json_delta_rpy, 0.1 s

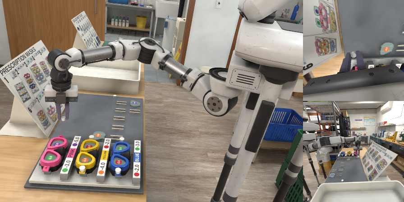R 789 221 92, 0 -1 -100, -85 -53 0, 17. Base. Camera 252 901 619, 25 -85 -46, -94 -33 11

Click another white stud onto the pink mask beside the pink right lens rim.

{"arm": {"position": {"x": -10.3, "y": 18.2, "z": -0.2}, "rotation": {"roll": 0.1, "pitch": 0.1, "yaw": -2.5}, "grip": 0.08}}
